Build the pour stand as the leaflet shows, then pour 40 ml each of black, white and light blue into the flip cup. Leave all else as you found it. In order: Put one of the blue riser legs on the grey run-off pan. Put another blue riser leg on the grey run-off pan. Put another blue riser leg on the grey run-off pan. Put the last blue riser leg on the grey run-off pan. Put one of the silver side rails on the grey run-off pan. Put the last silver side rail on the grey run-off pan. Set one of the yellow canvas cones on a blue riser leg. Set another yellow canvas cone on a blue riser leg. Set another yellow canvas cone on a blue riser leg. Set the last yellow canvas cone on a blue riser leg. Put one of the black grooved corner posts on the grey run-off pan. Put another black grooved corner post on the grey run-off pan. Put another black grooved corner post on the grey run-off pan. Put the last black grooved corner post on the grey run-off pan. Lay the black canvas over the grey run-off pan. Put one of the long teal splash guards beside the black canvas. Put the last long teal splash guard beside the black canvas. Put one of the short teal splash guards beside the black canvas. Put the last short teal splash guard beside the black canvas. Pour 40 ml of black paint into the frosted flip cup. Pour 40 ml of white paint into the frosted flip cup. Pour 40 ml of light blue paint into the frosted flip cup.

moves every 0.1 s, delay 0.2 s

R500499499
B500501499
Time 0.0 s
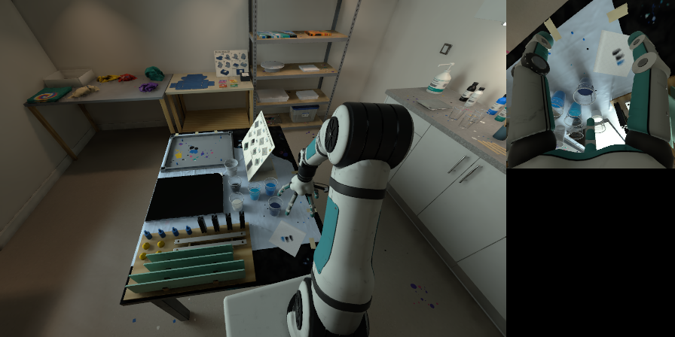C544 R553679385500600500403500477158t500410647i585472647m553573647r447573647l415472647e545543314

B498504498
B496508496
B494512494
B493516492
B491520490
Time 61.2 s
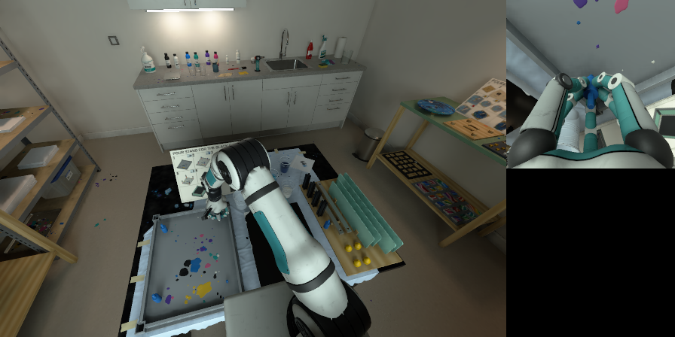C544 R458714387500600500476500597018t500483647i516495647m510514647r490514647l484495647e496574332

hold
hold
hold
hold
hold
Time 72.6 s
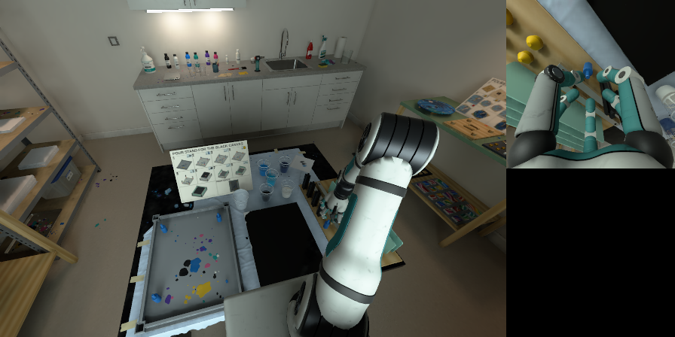C544 R593698377499600500490500600042t500471646i528491647m517523647r483523647l473491647e566553323

R499503499500501500500
hold
R500500499
hold
hold
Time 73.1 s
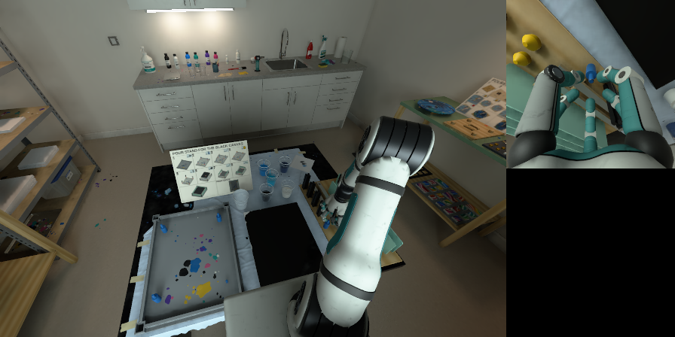C544 R594702377500600500491500600042t500471646i528491647m517523647r483523647l473491647e568556325

hold
hold
R499499499
hold
R499499499
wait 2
R499510498
R499521498
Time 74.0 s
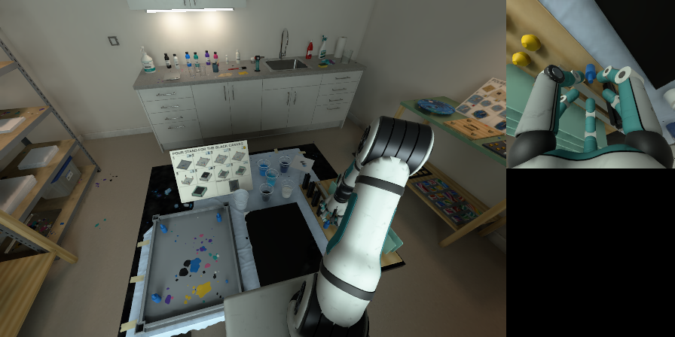C544 R594702377500600500491500600042t500471646i528491647m517523647r483523647l473491647e568556325

R499528499500499500500
R500528500
R500523498
R500515498
R500506499
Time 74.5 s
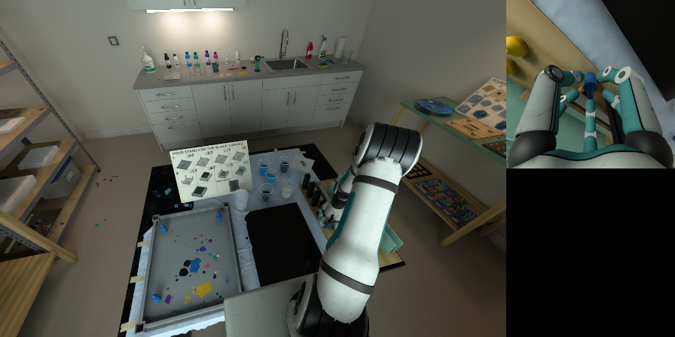C544 R593714377500600500490500600042t500471646i528491647m517523647r483523647l473491647e570563331

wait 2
Rt500501500i498500500m499498500r501499500l502501500
Rt500505500i495501500m497496500r503496500l506502500
Rt500508500i492502500m495493500r505493500l509503500
Rt500510500i490503500m494491500r507491500l511503500
Rt500511500i489504500m493491500r507491500l506502499
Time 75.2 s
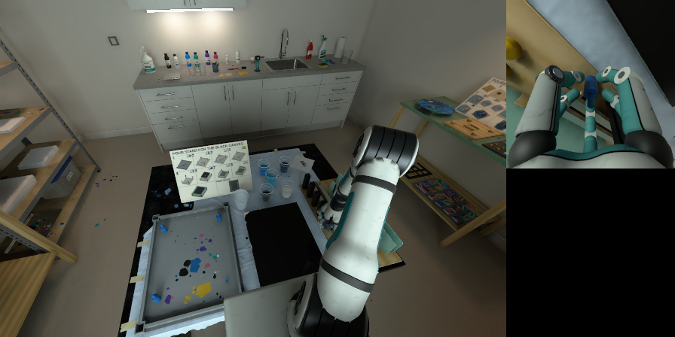C544 R594717377500600500490500600039t500472646i526492647m516522647r484522647l475492647e571565333

Rt500505500i494502499m496495499r504495499l506502499
Rt500501500i498501499m498498499r501498499l503501499
Rt500506496i490503494m494491494r506492494l511503494
Rt500512493i483506489m489485489r511485489l518506489
Rt500515491i478507486m486481486r514482486l522507486
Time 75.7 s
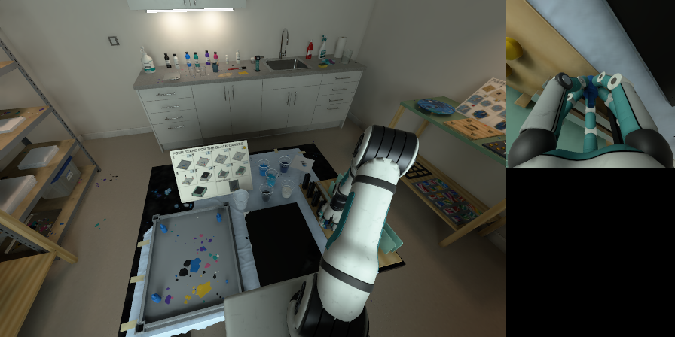C544 R593717377500600500490500600021t500482647i518494648m511515648r489515648l483494648e571565333

Rt500512493i482506489m488484489r511485489l518506489
Rt500509495i485505492m491487492r509488492l515505492
Rm491487491
hold
Ri485505491l515505491
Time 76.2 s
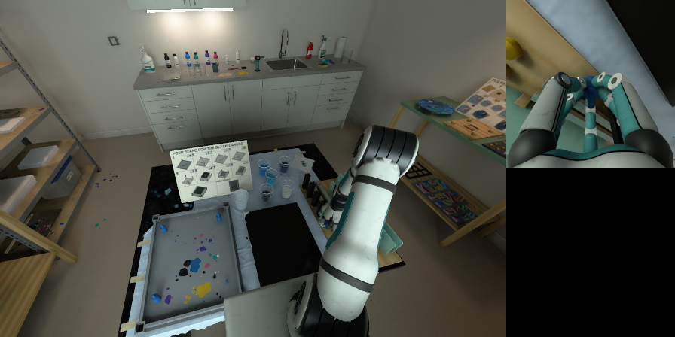C544 R593717377500600500490500600018t500483646i517494647m510514647r490514646l484495647e571565333

R499497499
R499485499
R497473497500498500500
R487475492500491500500
R476487487500485500500
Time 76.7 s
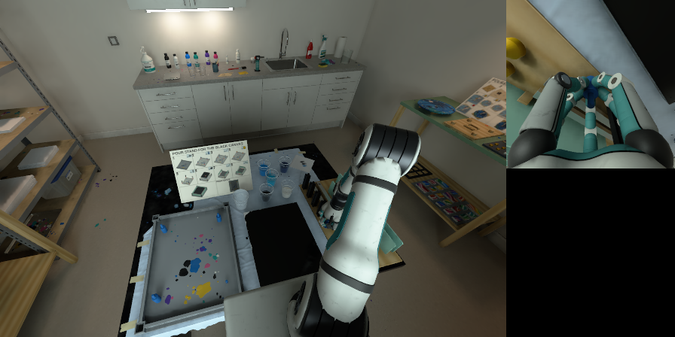C544 R593713377500600500490500599018t500483646i516494647m511514647r490514646l484495647e571564331

R471495485500482500500
R471498484500481500500
R471499483500481500500
R472499484500481500500
R472498484500481500500
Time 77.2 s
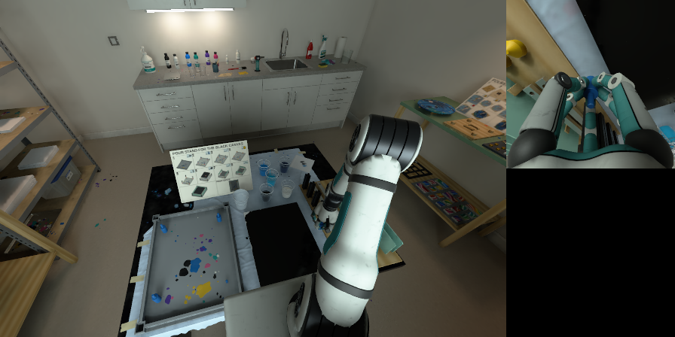C544 R581708370500600500462500592018t500483646i516494647m510514647r490514646l484495647e564556327

R471498484500481500500
R471499484500481501500
R472499485500481501500
R472499485500481500500
R471499486500481500500
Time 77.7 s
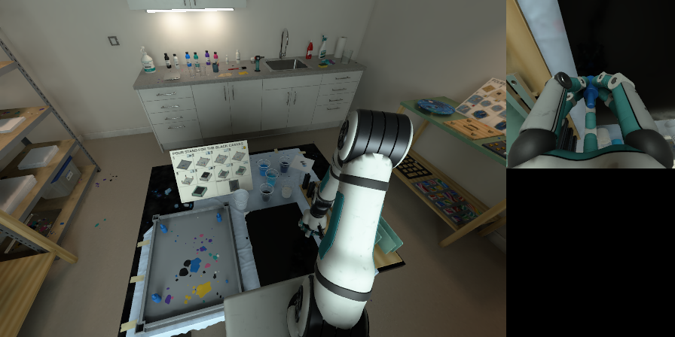C544 R565708362500600500432500573018t500483646i516494647m510514647r490514646l484495647e556552324

R471498489500481501500
R471498491500481501500
R470499493500481500500
R470499495500481500500
R470499498500482501500
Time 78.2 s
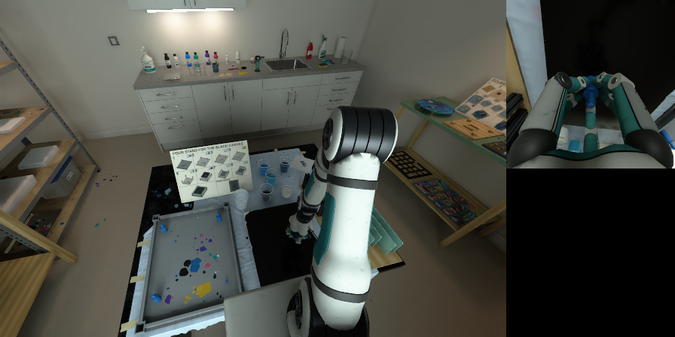C544 R550708356500600500411500545018t500483646i516494647m510514647r490514646l484495647e547549323

R470499499500482501500
R469499498500481500500
R468498496500481500500
R467498495500481501500
R467499493500481501500
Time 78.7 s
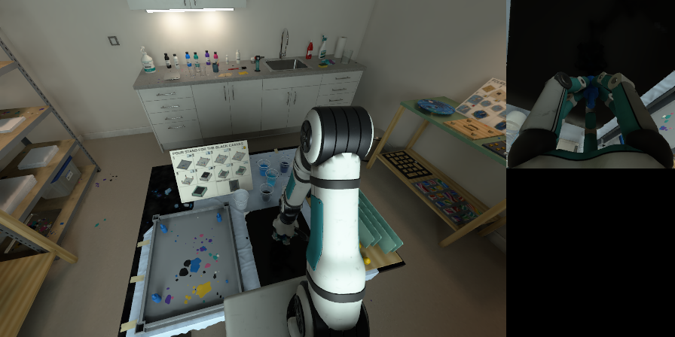C544 R533707355500600500401500512018t500483646i516494647m510514647r490514646l484495647e537548323

R466499492500481501500t500511494i484506491m490486491r509487492l516504491
R465499490500481501500
R464499489500481500500t500512493i483506490m489486490r509486491l517505490
R464499487500481500500t500513492i481506488m488484488r511485489l519506488
R465498485500481501500t500512494i483506490m489485490r510486491l517505490
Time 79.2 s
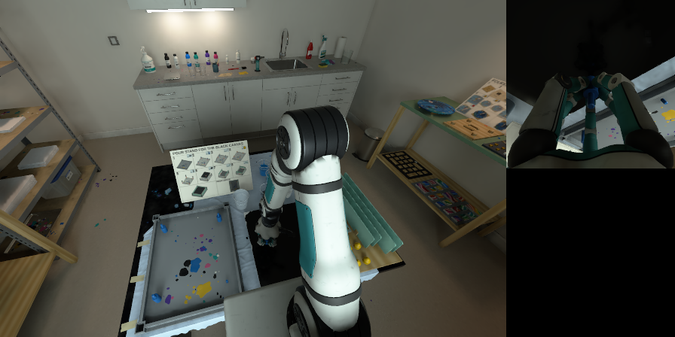C544 R515707351500600500403500477018t500483646i516494647m510514647r490514647l484495647e526548320

R467498483500481501500t500511494i484505491m490486490r509487491l516505491
R467499481500482501500t500512493i482506489m489484489r510485490l518505489
R467499480500482501500t500511494i484505491m490486491r509487492l516505491
R469499478499481501500t500512493i482506489m489484489r510486490l518505489
R471498477499481501500t500514492i480507488m488483487r512484488l520506488
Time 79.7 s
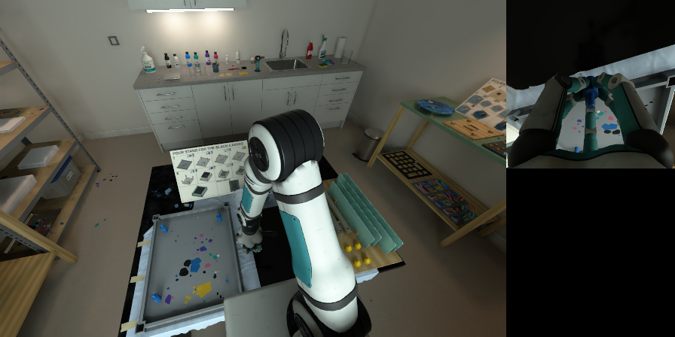C544 R496707343500600500416500445018t500483646i516495646m510514647r490514647l484495647e515548315

R473498475500481501500i480507487m487482486r512483487l521506487
R475499474500481500500r512483488
R478499472500481500500m487482487
R481498472500481501500t500510495i486505492m491487492r508489493l515505492
R484498470500481501500t500512493i484505490m490486490r510487491l517506490
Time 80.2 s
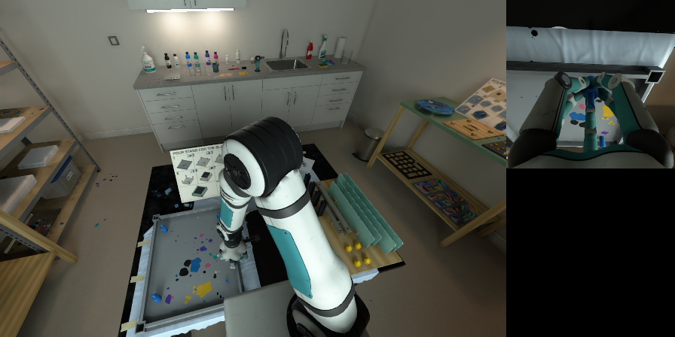C544 R481707330501600500441500419018t500483646i516495646m510514646r490513646l484495647e505547308

R486499470499481501500t500513492i481506488m488484488r511485489l519506488
R488499470499482500500t500512494i483505491m490485490r510486491l517505490
R489500474500485500500t500513492i482506489m488483488r511485489l519506488
R493505482500490501500t500510495i485505492m491487491r509488492l515505492
R497509491499494501500
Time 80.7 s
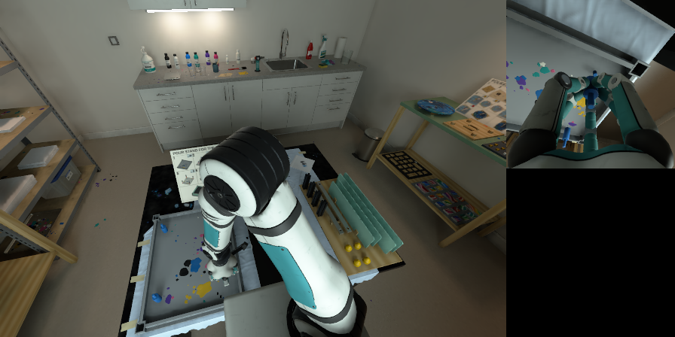C544 R473706315500600500471500404018t500483646i516494647m510514647r490514646l484495647e499547299

R500508497
R500504499
hold
R501500500
hold
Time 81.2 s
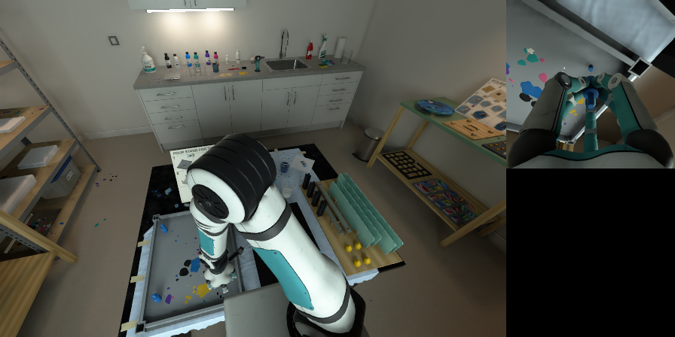C544 R471710311500600499479499402018t500483646i517494647m510514647r490514646l484495647e495549298

hold
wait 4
R502499500
hold
hold
hold
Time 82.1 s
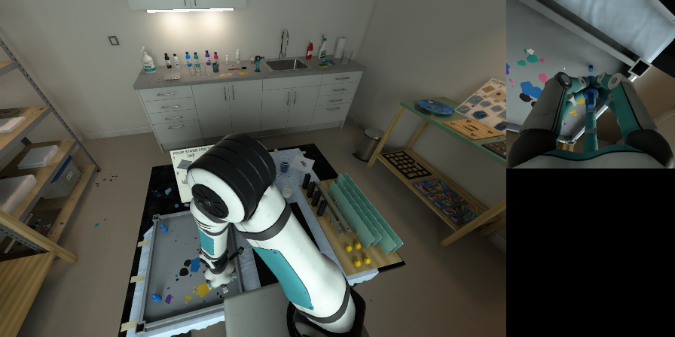C544 R472710311500600499479499402018t500483646i517494647m510514647r490514646l484495647e495549298

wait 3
R501500500
R503502501
R504503502
R505503503501500499500
R505503502
R504503502500500500500
R504503502
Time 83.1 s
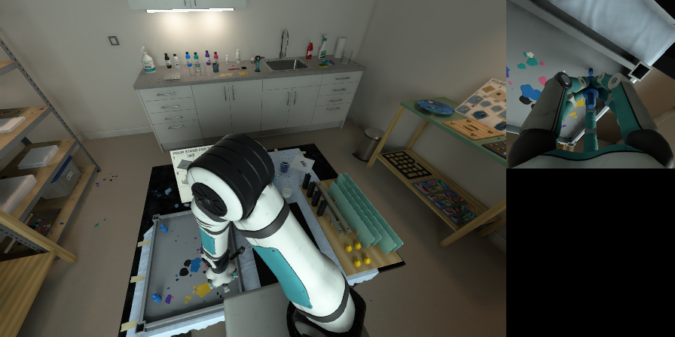C544 R473711312500600500478500402018t500483646i517494647m510514647r490514646l484495647e494550299

R504503503
R504503502
R503504500
R502505499t500511494r508488493l516504491
R501505499
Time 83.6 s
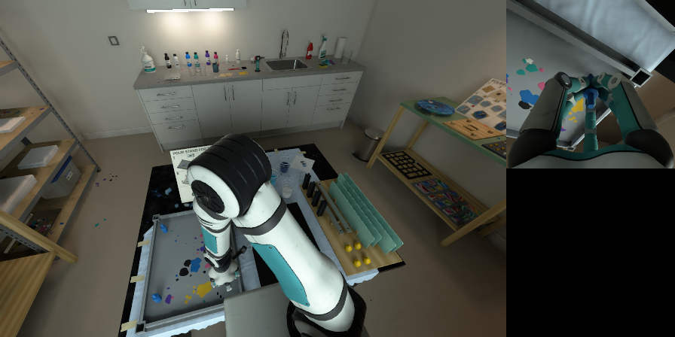C544 R474713314500600500478500402018t500483646i517494647m510514647r490514646l484495647e493551301

R501505500
R501505500
R501505499
R501504499
R501504499
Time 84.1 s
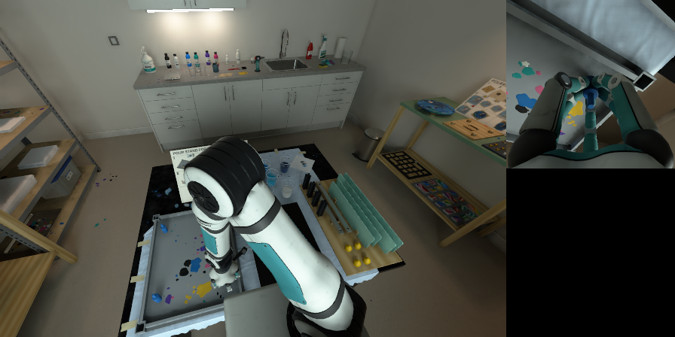C544 R475716314500600500478500402018t500483646i516494647m510514647r490513647l484494647e491554303

R501505500
R501499500i484505491r509488492l516505491
Rt500513492i482506489m489485489r510486490l518506489
hold
hold
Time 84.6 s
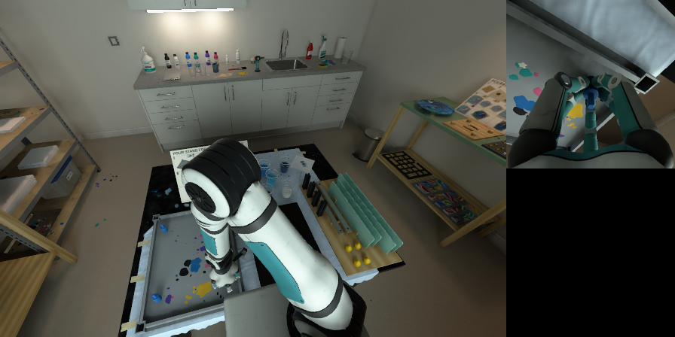C544 R474718314500600500478500402018t500483646i517494647m510514647r490513647l484494647e490555304

Rt500513493
hold
Rt500512493i483505490m490485490r510487491l517505490
Rt500506497i492503496m495493496r505493496l509503496
Rt500500499i500501500m499500500r500499500l501500500
Rt500499500i501500500m500501500r499500500l499500500
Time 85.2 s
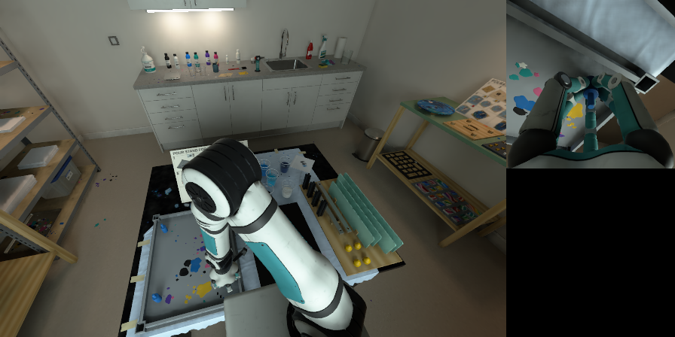C544 R475718314500600500478500402018t500483646i516494647m511514647r490514647l484495647e490555304

Rr500501500
Rt500500499i500500499m500500499r500501499l499500499
Rt500499499i501500499m501501499r499501499l499500499
Rt500498500i502499500m501502500r498502500l498499500
Ri502499500m501502500l498499500
R501492499r499501500
R501479499l498500500
R502470501500501500500t500496501i504499500m502503500r498503500l496499500
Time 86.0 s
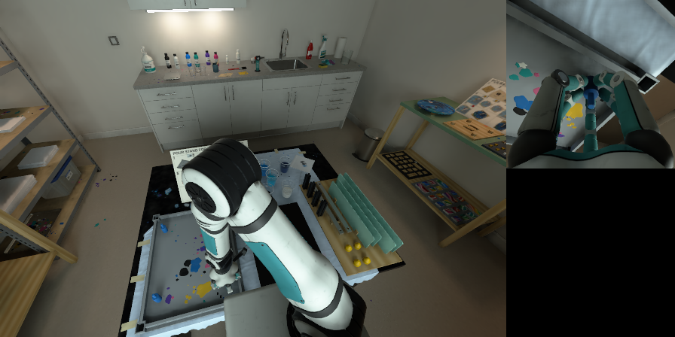C544 R475718314500600500478500402026t500479646i520493647m512517647r487517647l481493647e490555304

R503469503500503500500t500492501i507498500m504506500r496506500l493498500
R504477507500508500500t500490500i509497500m506508500r494509500l490497500
R507489512500515500500t500489500i511497500m507509500r493510500l489496500
R508497516500519500500t500490500i510497500m506509500r494509500l490497500
R509500518500520500500m504506500
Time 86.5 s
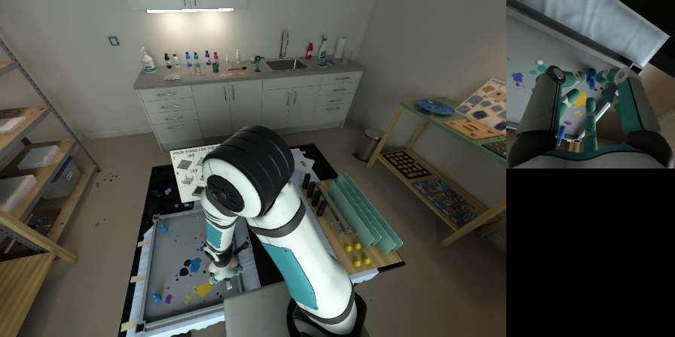C544 R475705316500600500470500405043t500470647i528491646m517524647r483523646l472491647e500546298

R509500517500519500500
R510499517500519500500r499501500
R509499517500520500500
R509499517500520500500
R509499517501519500500
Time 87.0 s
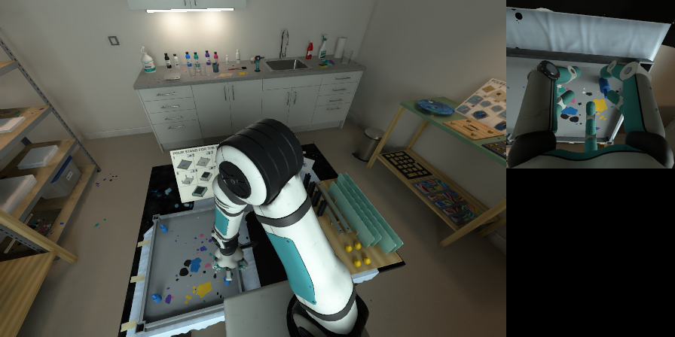C544 R480705325500600499438499421060t500462647i536488646m522531647r478531647l464489647e504546303

R510499516501519499500
R511499515500520499500
R512499515500520500500
R514499515500519500500
R516499514500519500500
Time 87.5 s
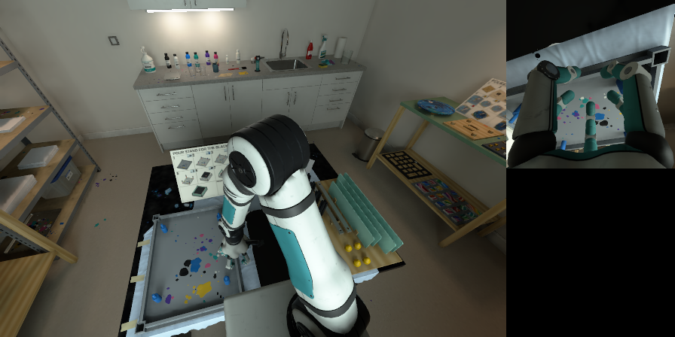C544 R485705334500600499414500449060t500462647i536488646m522531647r478531647l464489647e507546307

R517499512501519500500
R518499511501519500500
R519499510500520500500
R520499510500520500500
R521499510500519500500
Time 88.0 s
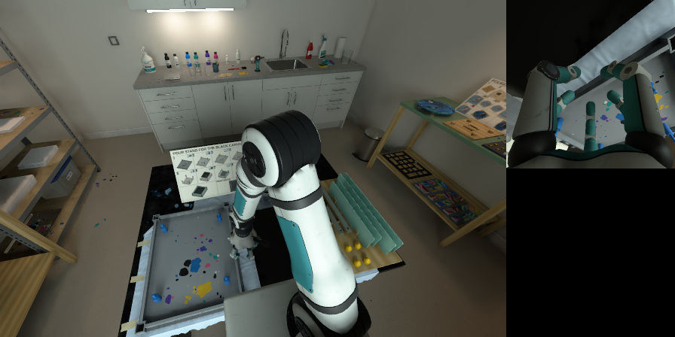C544 R493705341500600500402500482060t500462647i536488646m522531647r478531647l464489647e512546311

R521499510500519500500
R521500510500520500500
R520500510501520499500
R521499510501519499500
R521499509500519500500
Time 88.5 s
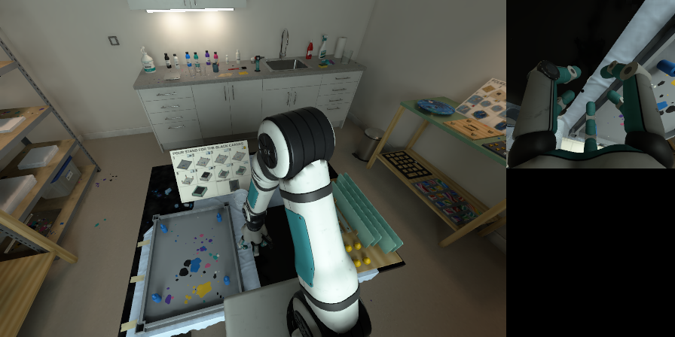C544 R503705347500600499402500519060t500462647i536488646m522531647r478531647l464489647e518546315

R521499508500519500500
R521499507500519500500
R521499506500519500500
R521499505500520500500
R522499503501520500500
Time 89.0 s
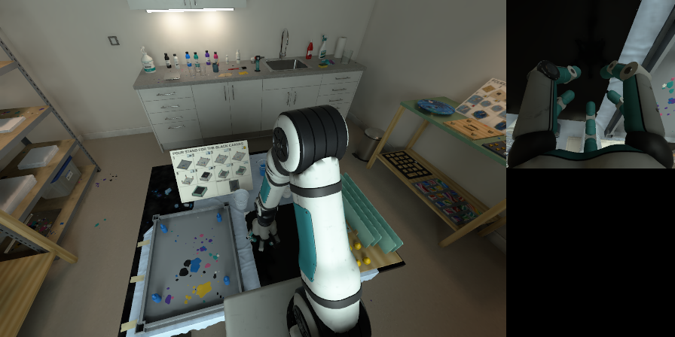C544 R514705352500600499415500552060t500462647i536488646m522531647r478531647l464489647e524547318

R522499503501520500500
R522499502500519499500
R521499503500519499500
R521499503500519500500
R521499503500520500500
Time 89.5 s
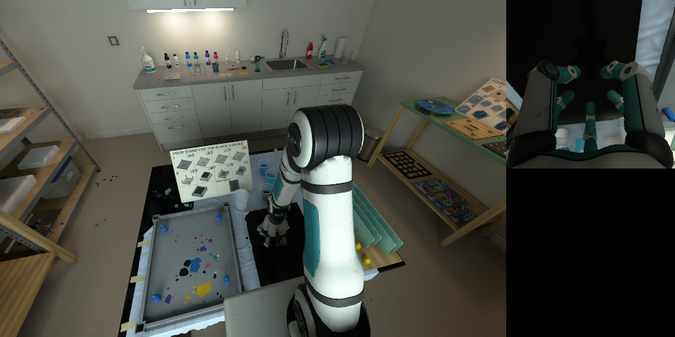C544 R525705354500600500439500579060t500462647i536488646m522531647r478531647l464489647e531546319

R521499502500520500500
R521499502500519500500
R521499501500519500500
R520499501500519499500
R519499500500519499500
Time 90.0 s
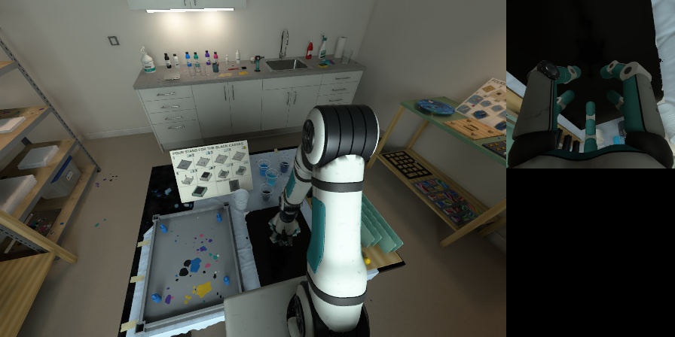C544 R535704356499600500471500596060t500462647i536488646m522531647r478531647l464489647e537546320

R518500499500520500500
R518500499500520500500
R518499499500519500500
R517499498501519500500
R516499497501519500500
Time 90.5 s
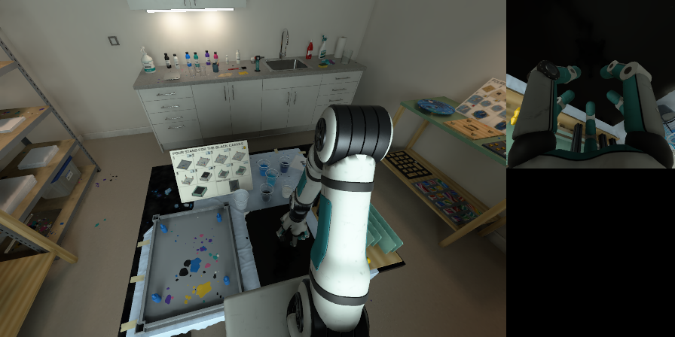C544 R545704356500600500507500600060t500462647i536488646m522531647r478531647l464489647e543547320

R516499497500520499500
R517499498500520499500
R517499498500519500500
R517499498500519500500
R517499499500519500500
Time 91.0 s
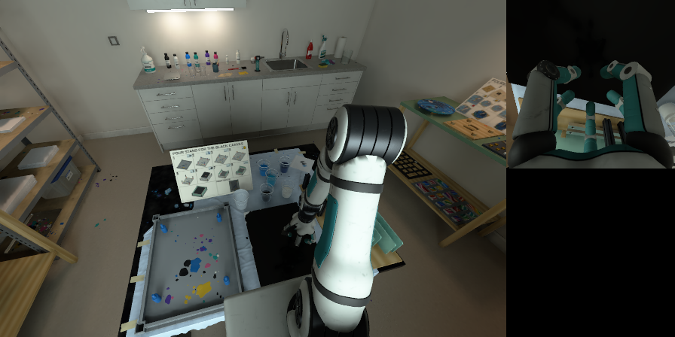C544 R554704355500600500542500591060t500462647i536488646m522531647r478531647l464489647e547546319

R516499500500519500500
R516499502500520500500
R516499503500520500500
R516500504500519500500
R517500505500519499500
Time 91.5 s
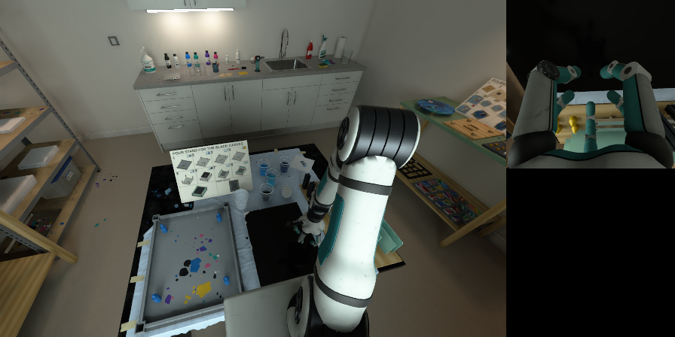C544 R562704356500600500571500570060t500462647i536488646m522531647r478531647l464489647e552547319

R517499506500519499500
R516499506500520500500
R516499506500520500500
R517499507500519500500
R517499507500519500500
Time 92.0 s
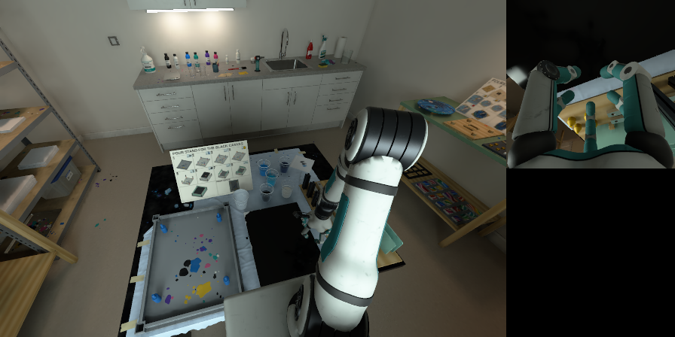C544 R571704359500600500592500540060t500462647i536488646m522531647r478531647l464489647e557548320

R516499507500520500500
R516499507500519499500
R516499506500519499500
R516499506501520500500
R516499506501520500500
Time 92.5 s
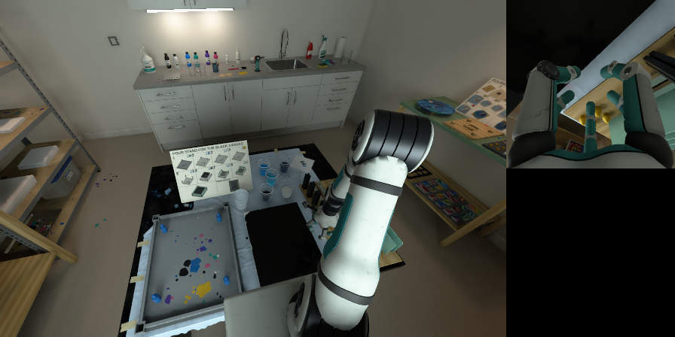C544 R579704363500600500600500505060t500462647i536488646m522531647r478531647l464489647e561550321

R516499507500519500500
R516499507500519500500
R512499505500514500500
R506499501500507499500
hold
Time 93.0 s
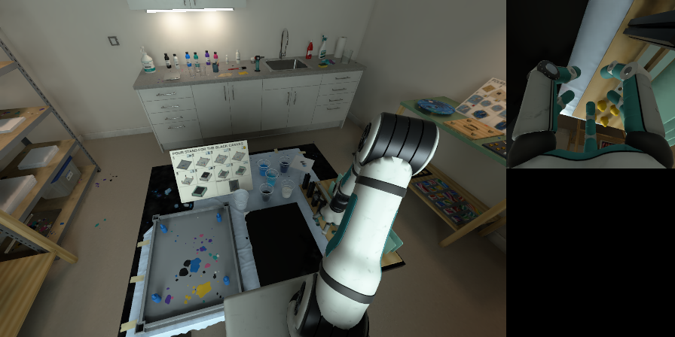C544 R588704367500600500595500470060t500462647i536488646m522531647r478531647l464489647e565552322

hold
hold
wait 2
R499499499
hold
hold
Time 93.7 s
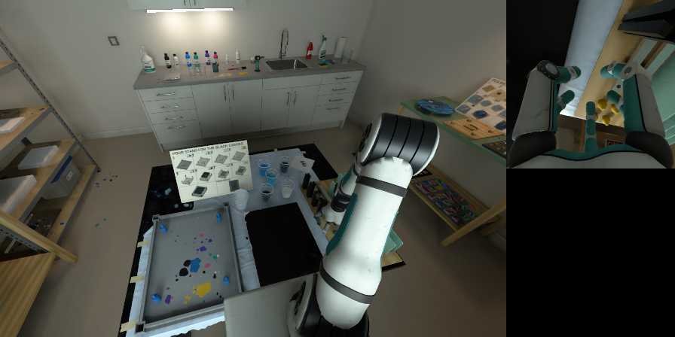C544 R588704367501600500594499467060t500462647i536488646m522531647r478531647l464489647e566553322

R501500500500501500500
R506500502500508500500
R512499505500515500500
R516499506500519500500
R517499506500520500500
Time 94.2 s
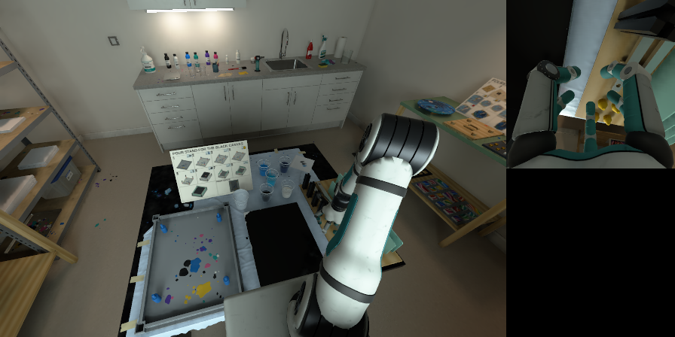C544 R589704368501600500593499463060t500462647i536488646m522531647r478531647l464489647e566553322

R517499506501520500500
R516499507501519500500
R516499507500519500500
R515500506500519500500
R514506506500517500500
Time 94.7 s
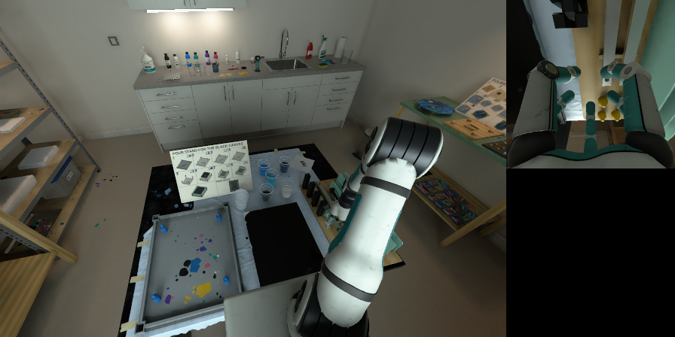C544 R599704372500600500571500430060t500462647i536488646m522531647r478531647l464489647e570556323

R512513504500515500500
R507516502500509500500
R502514500
R499509499
R499504499
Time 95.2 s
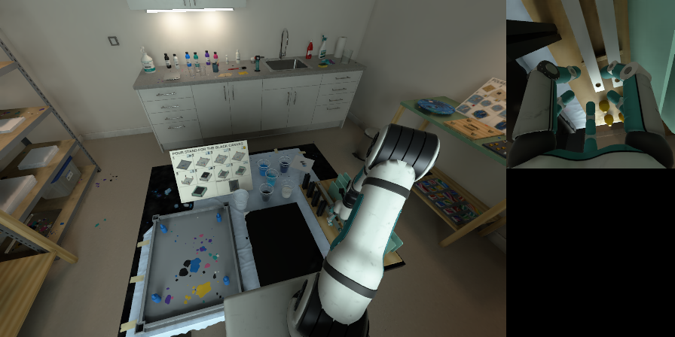C544 R604710375500600499552500415060t500462647i536488646m522531647r478531647l464489647e575561327

hold
R500500499
hold
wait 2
R499508499
R499517499501500499500
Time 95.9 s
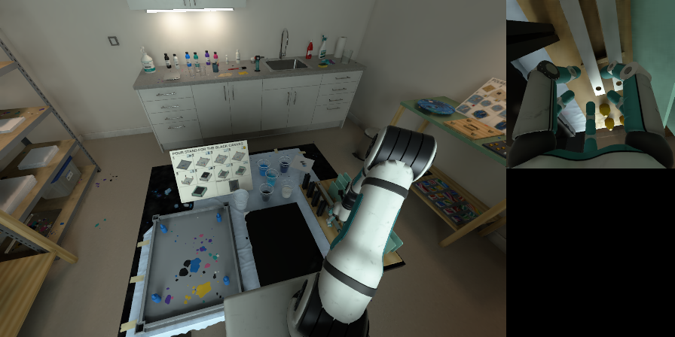C544 R604712375500600499552500415060t500462647i536488646m522531647r478531647l464489647e576563328

R499518499
R499513500
R499507499
hold
hold
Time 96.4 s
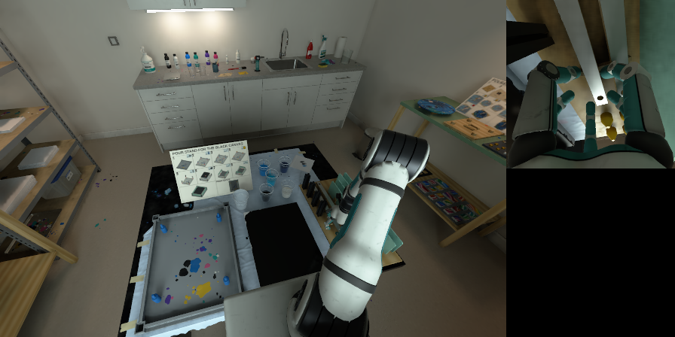C544 R604719375501600500552500415060t500462647i536488646m522531647r478531647l464489647e577568331

Rt500502500i499500500m499499500r501499500l502500500
Rt500505500i496501500m497496500r503496500l505501500
Rt500505500
Rt500505500i496502500m497496500r503496500l505502500
Rt500505500i496502500m497496500r503496500l505502500
Rt500505500i496502500m497496500r503496500l505502500
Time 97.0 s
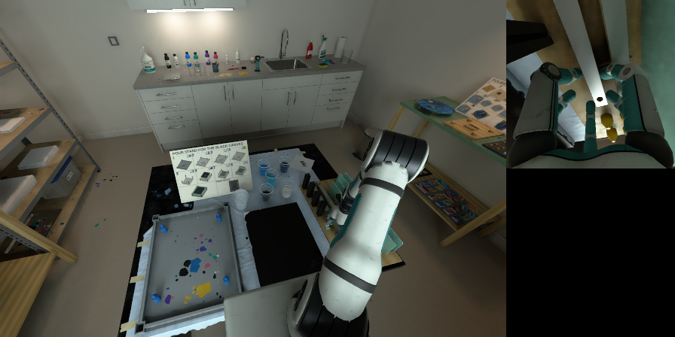C544 R604719375501600500552500415053t500466647i533489646m520528647r480528647l468489647e577568332

Rt500505500i499500500m500500499r503496500l505502500
Rt500506500i500499500r504496500l505502500
R500499499t500506500r504495500l505502500
Rt500507500r504495500l505501500
Rt500507499r504495499l505501500
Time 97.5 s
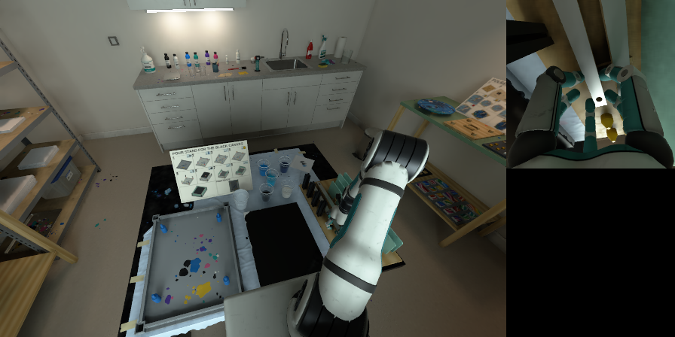C544 R604719375501600500552500415044t500472647i532490647m520527647r483523647l475492647e577568332

Rt500508499m500501500r505495499l505502500
Rt500508498r505495499l505502499
Rt500507499r504496500l505502500
Rt500507499r504496500l505501500
Rt500507499m499500500r504495499l505501500
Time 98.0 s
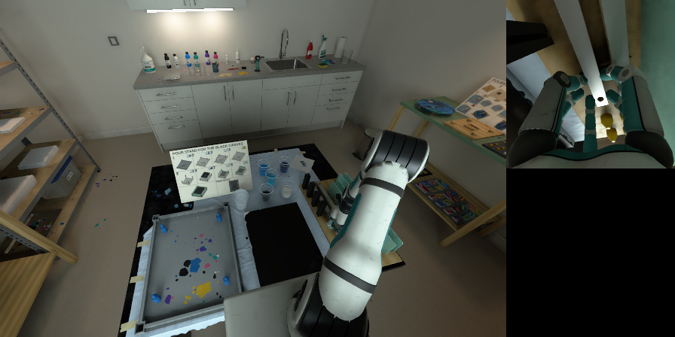C544 R604719375501600500552500415034t500481647i533491647m521528647r487516647l482494647e577568331

Rt500507499r505495499l505502500
Rt500508499r505495499l505502500
Rt500508499r504495500l505502500
Rt500509498r505495499l507502500
Rt500509497r506493500l508503501
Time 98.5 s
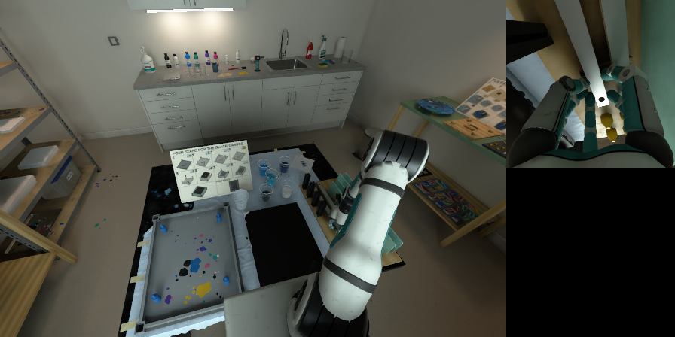C544 R604719375501600500552500415027t500486649i534492647m523529647r491511648l489496647e577568331

Rt500510495i491500497m494494498r509489497l512504497
Rt500519488i476505490m485482491r514480483l522507482
Rt500528480i465508481m478472482r521471468l533511467
Rt500529477i462509477m476470478r522469463l534511463
Rt500528479m476472480r522469466l533510468
